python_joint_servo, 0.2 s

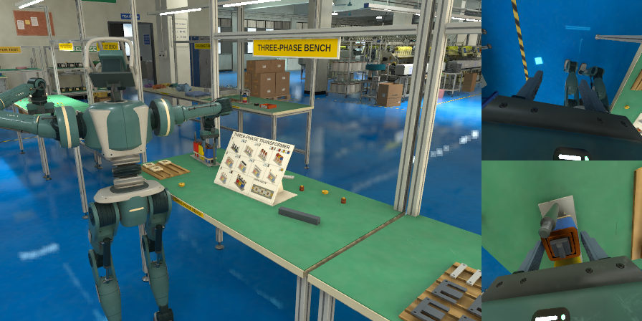R joints 55 102 -73 95 -85 71 -8, 301 -586 896, 1 0 -100, -3 100 0, 71. L joints 125 71 -95 125 -64 107 -124, 318 289 1124, 0 0 -100, 0 -100 0, 71. Torso joints 395. Base. Camera -1655 348 1506, 82 -48 -30, -51 -86 0
right.servo_j([0.952, 1.772, -1.283, 1.665, -1.480, 1.232, -0.132])
right.gripper.move(0.071)
left.servo_j([2.187, 1.247, -1.651, 2.176, -1.112, 1.866, -2.156])
left.gripper.move(0.071)
torso.move(0.395)
base.move(0.000, 0.000, 0.000)

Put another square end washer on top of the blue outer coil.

right.servo_j([0.961, 1.786, -1.255, 1.681, -1.476, 1.268, -0.127])
